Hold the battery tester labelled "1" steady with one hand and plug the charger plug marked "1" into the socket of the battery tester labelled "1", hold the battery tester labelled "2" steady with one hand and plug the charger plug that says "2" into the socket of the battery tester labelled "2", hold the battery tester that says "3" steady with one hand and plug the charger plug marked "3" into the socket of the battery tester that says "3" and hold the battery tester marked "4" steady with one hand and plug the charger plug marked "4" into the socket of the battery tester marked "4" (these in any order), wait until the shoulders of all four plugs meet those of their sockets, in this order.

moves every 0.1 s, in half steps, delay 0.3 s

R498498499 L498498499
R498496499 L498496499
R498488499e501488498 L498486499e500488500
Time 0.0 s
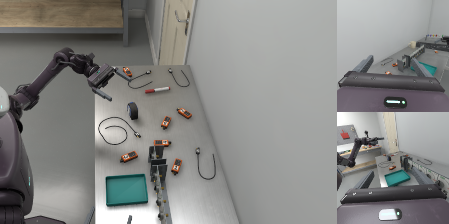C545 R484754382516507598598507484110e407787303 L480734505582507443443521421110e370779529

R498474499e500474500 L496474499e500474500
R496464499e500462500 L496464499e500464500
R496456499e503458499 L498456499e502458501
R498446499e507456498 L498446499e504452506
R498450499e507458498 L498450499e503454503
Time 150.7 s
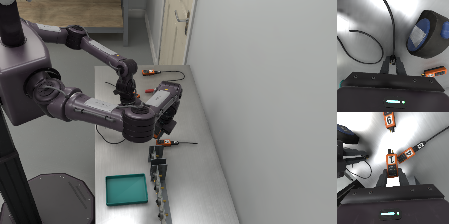C545 R518780487481597513589523460029e499685416 L492796511516596478581500559017e422720570

R482508503514466494500
R485506502514466494500
R483506501514466494500
R483510501514466494500
R485510502512466492500
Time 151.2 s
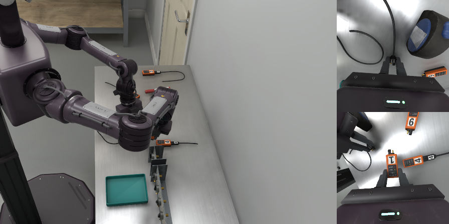C545 R513783487480596520598521495029e497688411 L492796510516596478581500559017e422720570

R485510502512466492500
R486510504514466494500
R488510505515468492500
R488512505514468491500
R488512505514468491500
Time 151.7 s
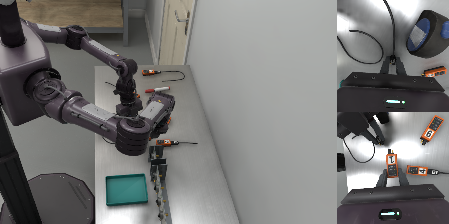C545 R510786488479595525595513529029e496690408 L492796510516596478581500559017e422720570

R490510505511472491500
R493510505508480494500
R491518510505488497500 L497502500
R488528513 L499504499
R489528512 L499506499
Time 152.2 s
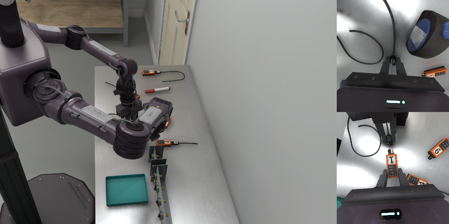C545 R507789489479593530583501556029e495691407 L492796510516596478581500559017e422720570

R491522508 L499504499
R495514503
R497508500
hold
L497500500
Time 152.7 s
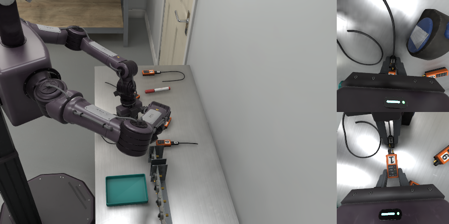C545 R506796492478593531581499559029e497693410 L492797510516596478581500559017e422720569

hold
hold
L499498499
L500498494499500501500
R497498500 L501498493
L501498493
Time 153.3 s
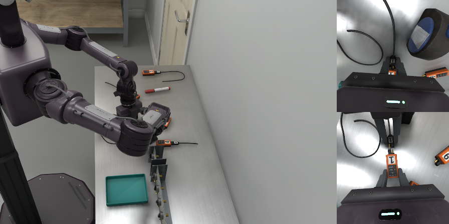C545 R506797492479593531581499559029e497693410 L492798510516596478581500559017e422721569

R496498502 L501498493
R495498503 L504498493
R493498505 L504498493
R491496508 L505498488
hold
